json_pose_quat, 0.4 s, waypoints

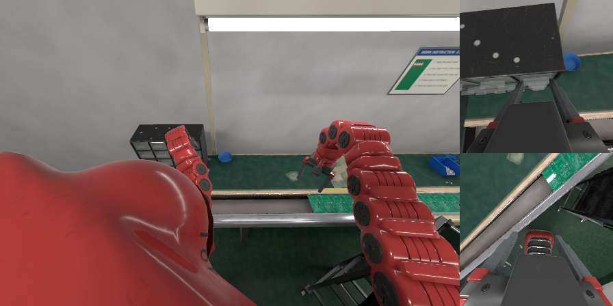R 639 97 353, 0 0 -100, 0 -100 0, 80. L 471 690 270, 39 40 -83, 71 -70 0, 56. Camera 142 59 915, 50 49 -72, 70 -71 0
{"right": {"position": [0.639, 0.097, 0.353], "rotation": [0.002, 1.000, 0.000, -0.002], "gripper": 0.080}, "left": {"position": [0.471, 0.690, 0.270], "rotation": [0.111, -0.883, -0.369, -0.269], "gripper": 0.056}}

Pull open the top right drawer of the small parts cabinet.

{"right": {"rotation": [0.001, 1.000, 0.000, -0.002]}, "left": {"position": [0.463, 0.680, 0.270], "gripper": 0.048}}
